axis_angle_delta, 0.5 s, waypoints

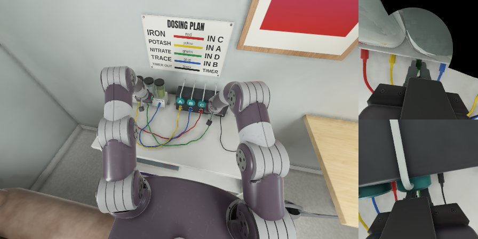R 592 -67 49, 41 -1 -91, -1 -100 0, 13. L 597 335 49, 34 0 -94, 0 -100 0, 13. Base. Camera 9 16 752, 58 12 -81, 20 -98 0

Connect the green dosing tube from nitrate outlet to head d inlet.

right position: 1.8 0.1 0.3; rotation: 0.17 -0.99 0.02 1.1; gripper: 0.0
left position: 1.8 0.1 0.2; rotation: 0.17 -0.99 0.02 1.4; gripper: 0.0
base: 0.0 0.0 0.0
